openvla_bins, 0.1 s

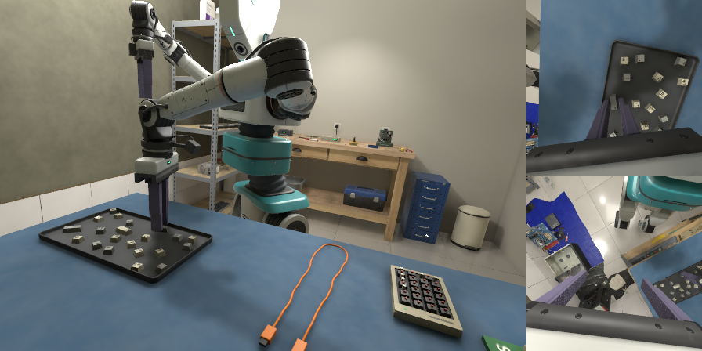R -414 -283 945, -7 97 25, 51 25 -83, 128. L -251 115 655, -7 97 25, -6 24 -97, 22. Camera 316, 8 -97 -25

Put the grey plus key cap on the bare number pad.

128 128 128 128 128 128 255 128 129 128 128 128 128 44
